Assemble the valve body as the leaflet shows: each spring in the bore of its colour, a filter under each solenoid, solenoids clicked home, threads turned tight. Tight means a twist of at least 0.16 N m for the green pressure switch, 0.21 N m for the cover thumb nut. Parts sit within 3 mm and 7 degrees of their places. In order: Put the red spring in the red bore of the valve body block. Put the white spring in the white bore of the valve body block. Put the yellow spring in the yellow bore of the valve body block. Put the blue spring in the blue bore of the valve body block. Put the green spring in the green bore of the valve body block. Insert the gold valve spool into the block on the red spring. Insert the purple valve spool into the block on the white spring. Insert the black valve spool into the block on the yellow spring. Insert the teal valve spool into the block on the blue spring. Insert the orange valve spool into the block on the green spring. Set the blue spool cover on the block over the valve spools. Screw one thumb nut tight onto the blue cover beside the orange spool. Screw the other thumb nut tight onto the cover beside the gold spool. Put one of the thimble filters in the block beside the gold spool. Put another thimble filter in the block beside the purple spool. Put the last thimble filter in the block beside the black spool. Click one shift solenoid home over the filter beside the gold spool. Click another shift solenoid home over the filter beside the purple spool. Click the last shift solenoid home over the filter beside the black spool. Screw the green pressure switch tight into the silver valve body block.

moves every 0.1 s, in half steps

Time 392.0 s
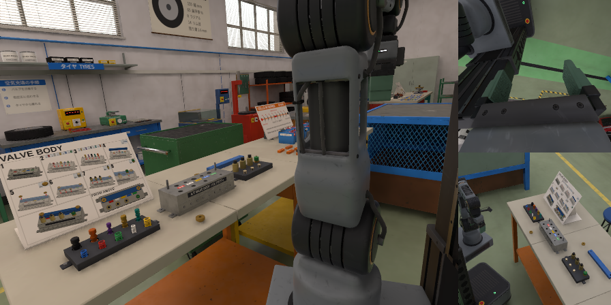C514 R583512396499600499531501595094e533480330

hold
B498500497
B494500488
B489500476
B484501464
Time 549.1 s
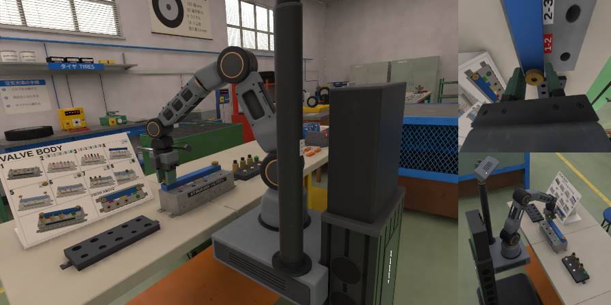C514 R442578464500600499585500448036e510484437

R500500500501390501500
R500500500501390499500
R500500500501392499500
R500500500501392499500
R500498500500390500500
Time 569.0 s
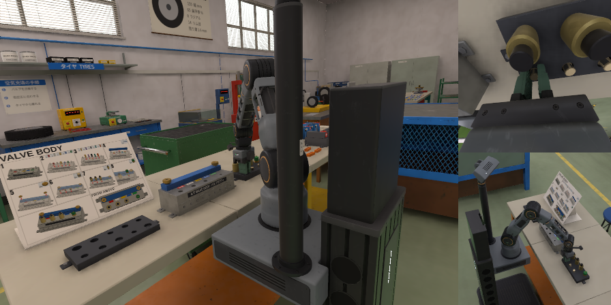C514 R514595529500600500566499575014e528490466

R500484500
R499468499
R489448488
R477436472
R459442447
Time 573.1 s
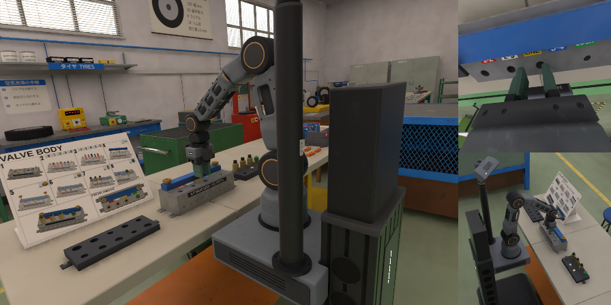C514 R474578479500600499566501575027e527480434

R569508585
R569508585
R567508584
R568510583
R570510584
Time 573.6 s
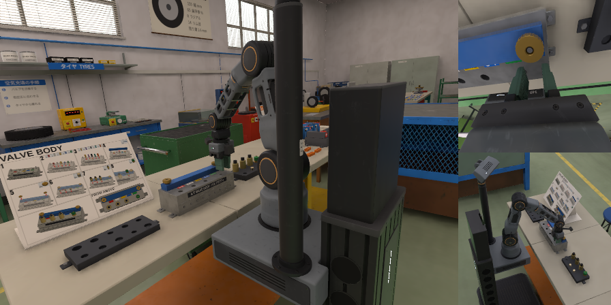C514 R493580502499600499566501575027e528481442

R570510584
R569508585
R567508584
R567510584
R569514585
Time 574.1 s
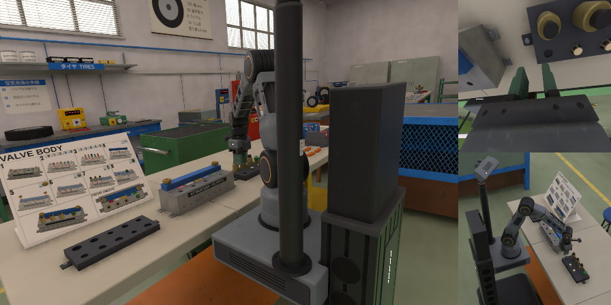C514 R511583525499600499566501575027e529485456

R568520583
R558530570
R541542553503500497500
R525548533
R511544515
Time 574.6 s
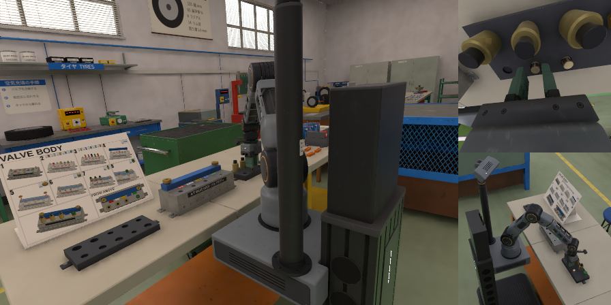C514 R523593539500600500567500575027e532492470

R502528504
R500512500
hold
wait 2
R499500499500500500473
hold
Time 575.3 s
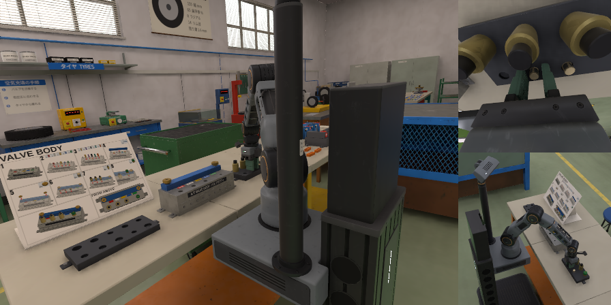C514 R523595539500600500566500575027e532494472

hold
hold
hold
hold
R500492500
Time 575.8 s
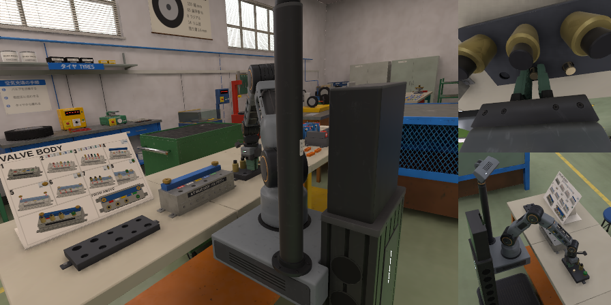C514 R523595539500600500566500575014e532494472

R500476500
R493462493
R480452477
R465452455
R448462435
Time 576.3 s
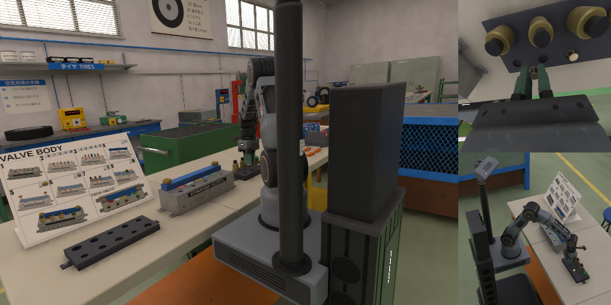C514 R519585534500600501566499575014e531488464

R436474421499500501500
R432480417
R433484416
R431488415
R430488416
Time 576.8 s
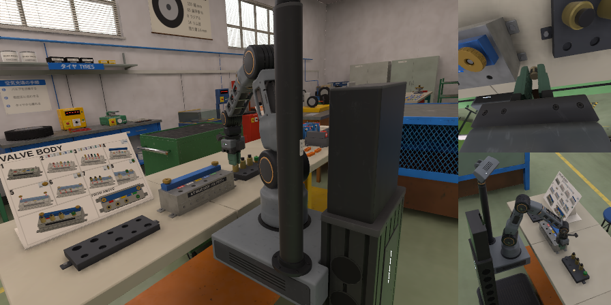C514 R501579512500600501566499575014e529482447

R430486416
R431486415
R431488415
R430488416
R430486416
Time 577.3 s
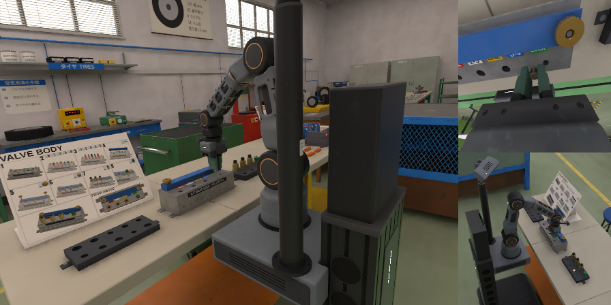C514 R482576489501600501567499575014e529480435

R431488415
R433494416
R442506430
R457522449
R473530470
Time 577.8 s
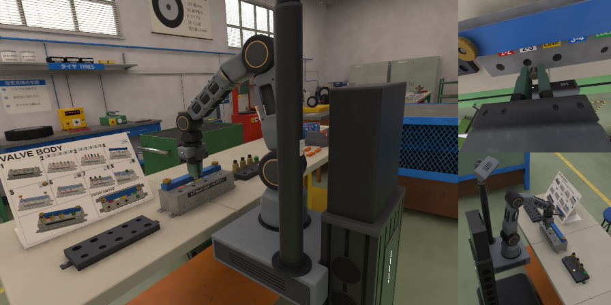C514 R466576469501600501566499575014e527480433

R489532488499500501500
R497528497
R499524501
R499518501
hold
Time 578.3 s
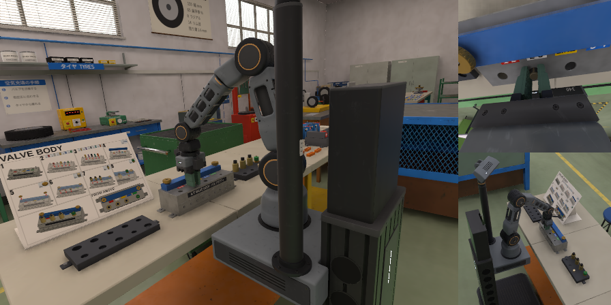C514 R465583467500600500566500575014e523480435

hold
hold
R500500500500500500510
hold
hold
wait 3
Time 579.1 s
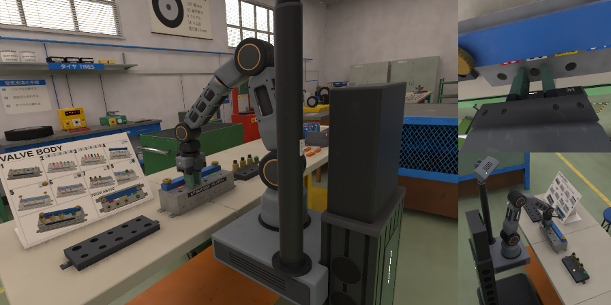C514 R465583467500600500566500575024e523481435

R501492501500500500503
R503478503
R514470515
R530472538
R547484558
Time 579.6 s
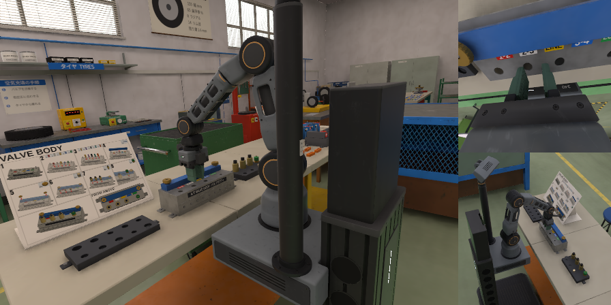C514 R468578471500600500566500575027e527480433

R558496573
R565504580
R568508583
R567510584
R567512584
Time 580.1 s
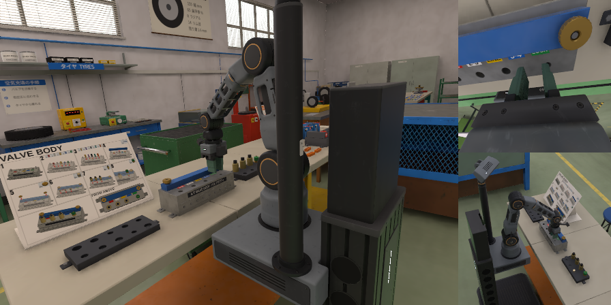C514 R485579493499600499567501575027e528480438

R568512583
R568510583
R568510583
R567510584
R567510584
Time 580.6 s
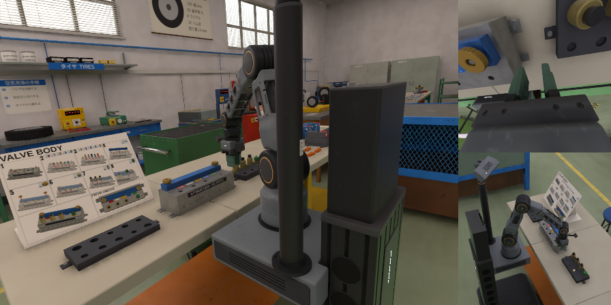C514 R504581515499600499566501575027e529483450

R568512583
R567512581
R568510583
R567512584
R566516583501500499500
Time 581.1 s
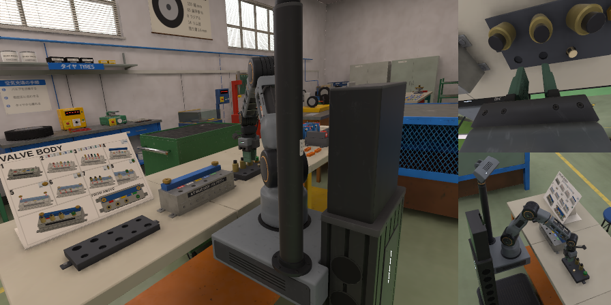C514 R522584537499600499567501575027e532490466

R557526572
R544538553
R527542532501500499500
R509540514
R500528503
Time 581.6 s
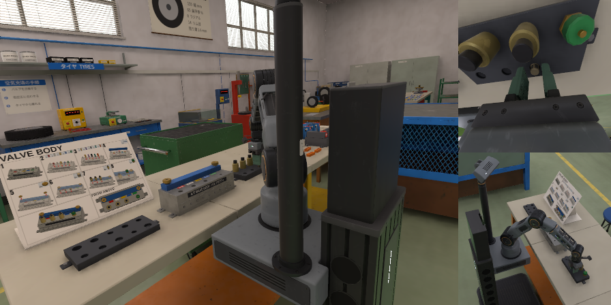C514 R532593550500600499567501575027e536498478

R499512501
R500504500
hold
hold
R500498500500500500473
hold
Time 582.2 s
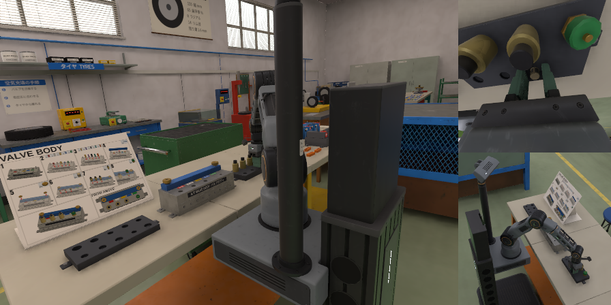C514 R532595550500600500566500575027e535499479

hold
hold
hold
hold
hold
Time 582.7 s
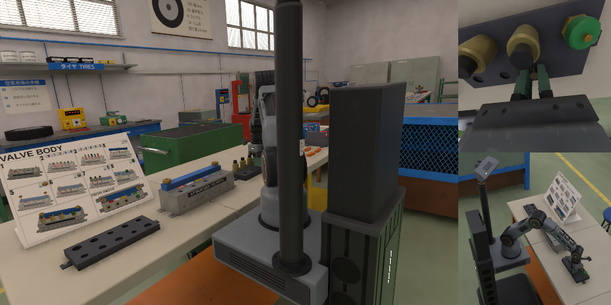C514 R532595550500600500567500575014e535499479

hold
R500492500
R500478500
R492464491
R479456476
R462458455
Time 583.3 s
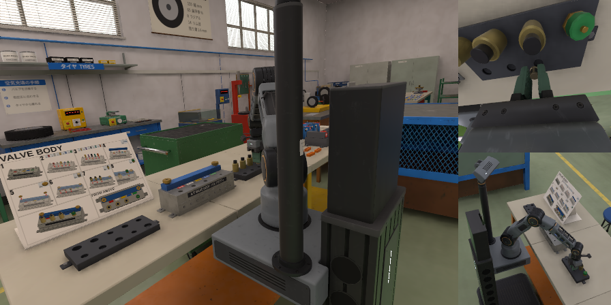C514 R530588547500600500567500575014e535495474

R447466434
R436476421
R433482419
R432484417
R433484416
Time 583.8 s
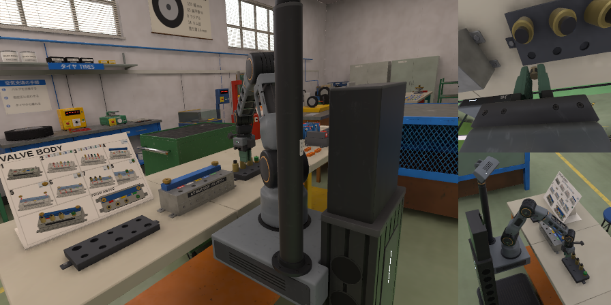C514 R513581527500600500567499575014e530485457

R433484416
R433486419
R432486417
R430484416
R433484416
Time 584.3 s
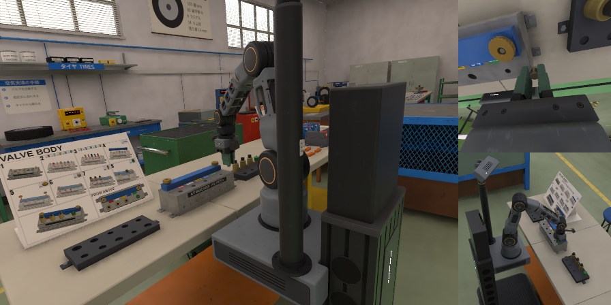C514 R495577504501600501567499575014e529481442

R432484417
R432488417
R433492419
R444504431
R459520450
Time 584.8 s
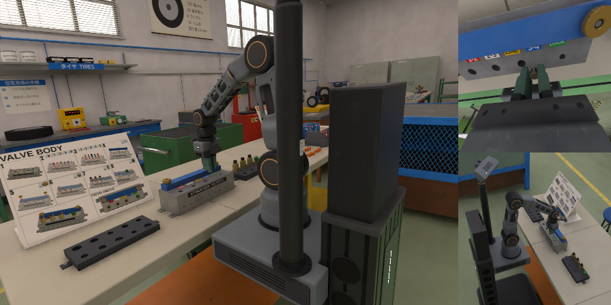C514 R477574483501600501567499575014e530479434

R476530470
R489530488499500501500
R499528499
R499524501
R499516501
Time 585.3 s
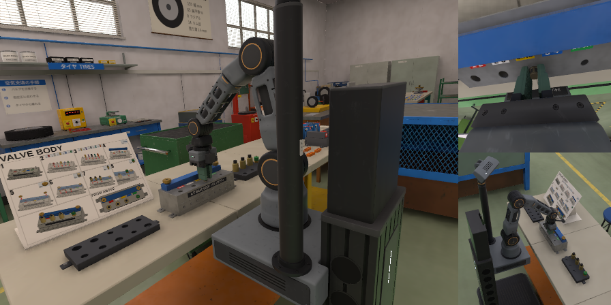C514 R474582479500600500567500575014e526480436

R500508500
hold
hold
R500500500500500500510
hold
hold
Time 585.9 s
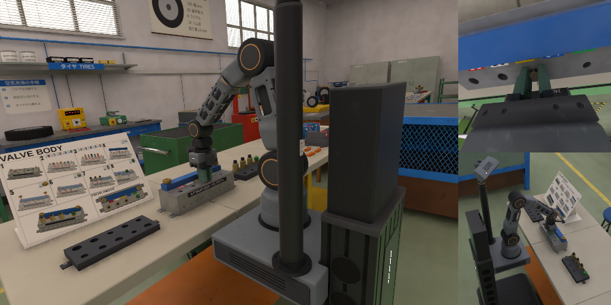C514 R474583479500600500567500575020e525480437

hold
R500496500500500500517
R501484501
R503472505
R513462525
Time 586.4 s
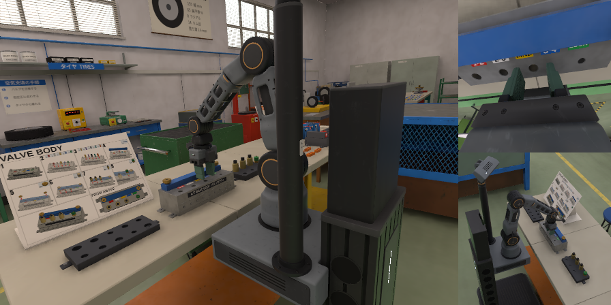C514 R475579480500600500566500575041e527480435

R524458548
R534464570
R539478583
R543490590
R545496591
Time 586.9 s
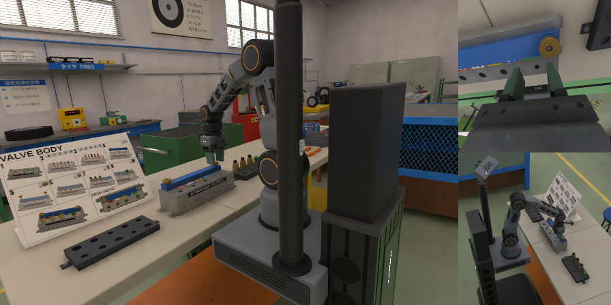C514 R485572501500600499567501575041e528480439

R545498591
R545500591
R545504591
R545508591
R543516590
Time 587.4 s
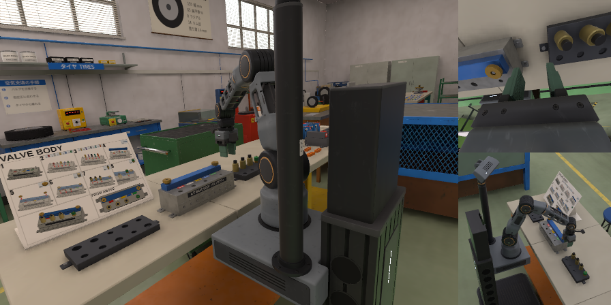C514 R497573525500600499567501575041e526484454

R540524584
R532538566
R521550543
R508556521
R502560507
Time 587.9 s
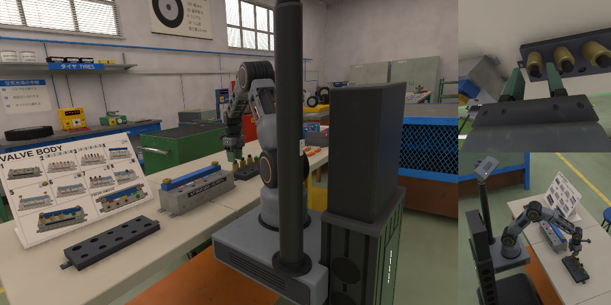C514 R503585538500600499567501575041e525492468

R500556500
R499544499
R499524499
R500508500
hold
hold
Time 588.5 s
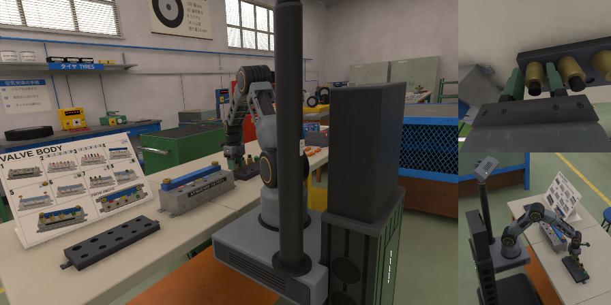C514 R503592538500600500567500575041e524494471

R500500500500500500460
hold
hold
hold
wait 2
R500498500
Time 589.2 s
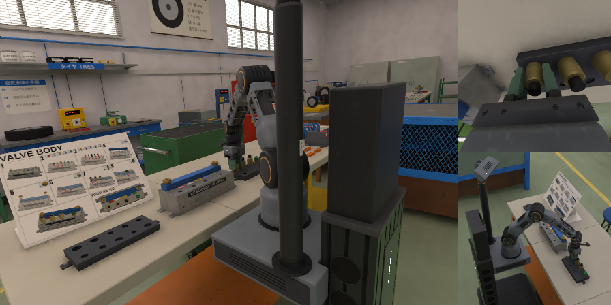C514 R503592538500600500567500575029e524494471

R500488500
R500476500
R500466500
R500458497
R498450482
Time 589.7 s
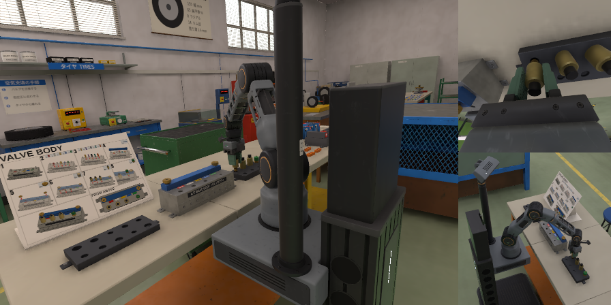C514 R503586538500600500567500575029e525492468

R494446462
R486452437
R481462416500500500500
R476474406
R472480402
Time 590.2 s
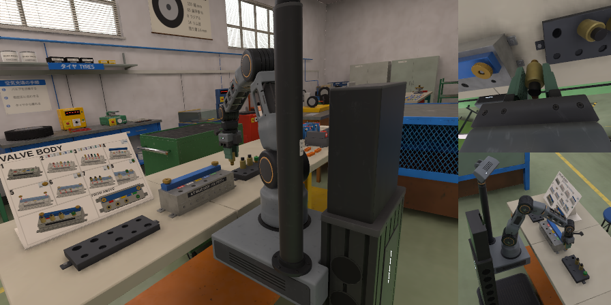C514 R499574520500600500567500575029e528483451

R466486403
R462488404
R456490408
R452490409
R448490411
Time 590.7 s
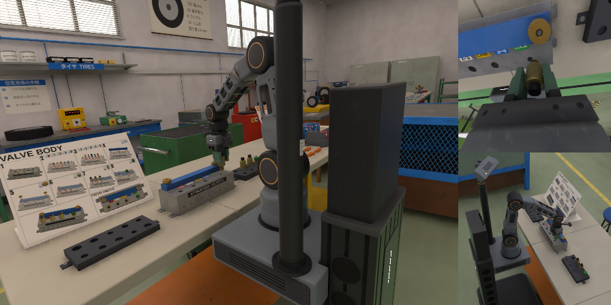C514 R488571494500600501567499575029e532479434

R444490413
R439490416
R435488420
R432488423
R428490425
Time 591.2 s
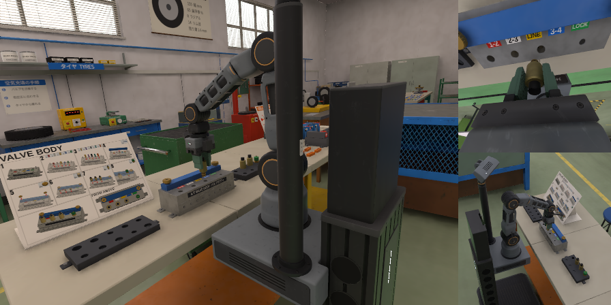C514 R472568472501600501567499575029e534479429

R425496431
R426504436
R441516452
R460528470
R479534487
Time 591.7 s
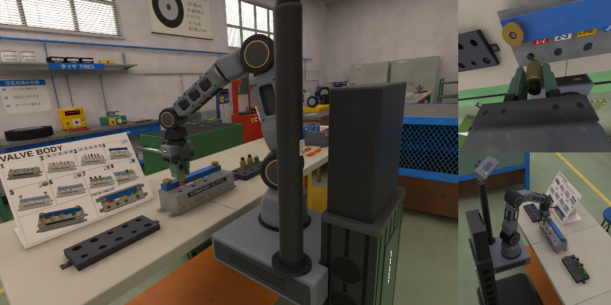C514 R455571457501600501566499575029e525480431

R493536496499500501500
R499536499
R500530500
R500518500
hold
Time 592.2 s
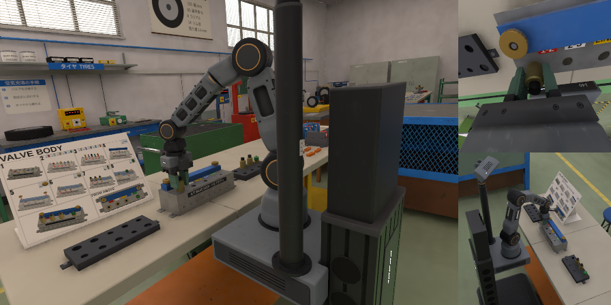C514 R455579456500600500567500575029e520481433

hold
R500504500
R500510500
R500516500
R500520500
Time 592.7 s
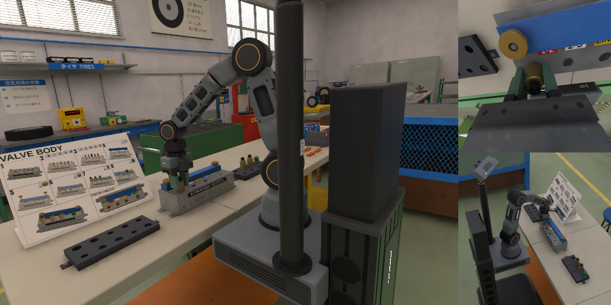C514 R455580457500600500567500575029e520481433

R500520500
R500518500
R500510500
R500500500
R500498500
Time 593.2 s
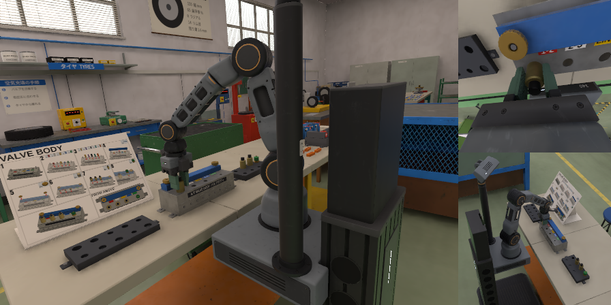C514 R455580457500600500567500575029e520481433

hold
hold
R500498500500500500510
R500498500500500500509
hold
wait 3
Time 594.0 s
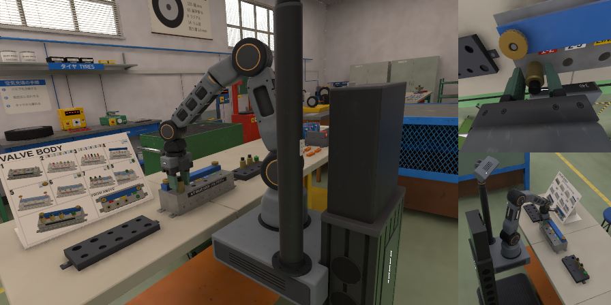C514 R455579456500600500567500575038e520481433

R500492500
R500478500
R500464500
R501456501
R503452503500500500503
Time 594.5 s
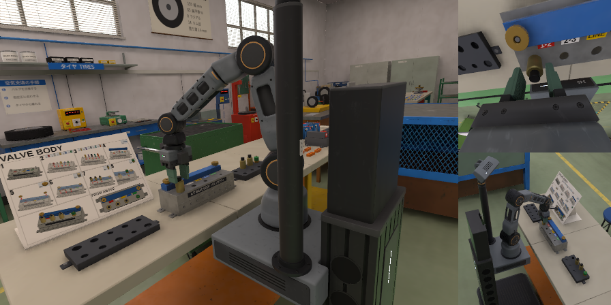C514 R455572457500600500567500575038e524480431

R506452508
R517460526
R531476552
R545492572
R553504585
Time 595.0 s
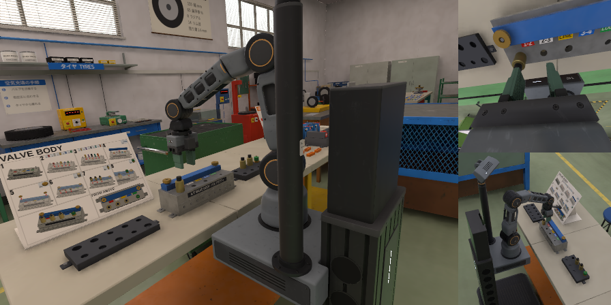C514 R461564467500600500567500575041e530479430

R556510590
R556514590501500499500
R556514590
R556514590
R556514590
